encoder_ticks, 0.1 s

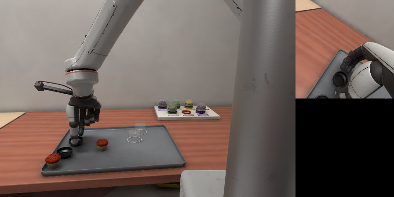R joints -57 31 105 -77 28 102, 478 530 843, 3 14 -99, 98 21 5, 55, tips 21 28 177, 34 104 178, 9 104 178, -14 57 94, -30 55 84. Torso joints 491. Base. Camera -215 249 1143, 97 2 -22, 3 -100 0
1396,2403,3246,1168,2366,3209,55,21,28,177,34,104,178,9,104,178,-14,57,94,-30,55,84,491,0,0,2048

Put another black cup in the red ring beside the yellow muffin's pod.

1397,2416,3248,1132,2360,3251,56,21,28,177,34,104,178,9,104,178,-14,58,93,-30,55,84,491,0,0,2048
